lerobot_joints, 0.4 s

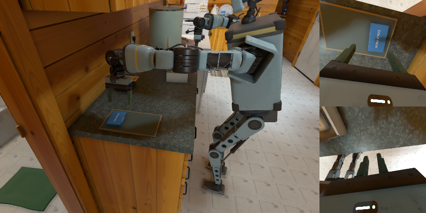R joints 129 69 -105 118 100 -92 30, 400 -344 151, -1 0 -100, 31 -95 0, 24. L joints 121 52 -115 57 97 -86 103, 561 538 108, -4 13 -99, 98 17 -1, 94. Torso joints 473. Base. Camera 96 1127 564, 32 -76 -56, -92 -40 1
{"right_j1.pos": 129.3, "right_j2.pos": 69.2, "right_j3.pos": -104.7, "right_j4.pos": 118.3, "right_j5.pos": 99.7, "right_j6.pos": -91.9, "right_j7.pos": 30.3, "right_grip.pos": 22, "left_j1.pos": 121.4, "left_j2.pos": 51.6, "left_j3.pos": -114.6, "left_j4.pos": 57.0, "left_j5.pos": 97.0, "left_j6.pos": -86.1, "left_j7.pos": 103.4, "left_grip.pos": 86, "t1.pos": 473.5, "forward.pos": 0.0, "left.pos": 0.0, "turn_left.pos": 0.0}

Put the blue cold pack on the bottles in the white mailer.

{"right_j1.pos": 129.5, "right_j2.pos": 69.2, "right_j3.pos": -104.6, "right_j4.pos": 118.3, "right_j5.pos": 99.8, "right_j6.pos": -92.0, "right_j7.pos": 30.3, "right_grip.pos": 22, "left_j1.pos": 115.1, "left_j2.pos": 47.3, "left_j3.pos": -117.4, "left_j4.pos": 44.4, "left_j5.pos": 101.4, "left_j6.pos": -80.3, "left_j7.pos": 100.4, "left_grip.pos": 86, "t1.pos": 472.9, "forward.pos": 0.0, "left.pos": 0.0, "turn_left.pos": 0.0}
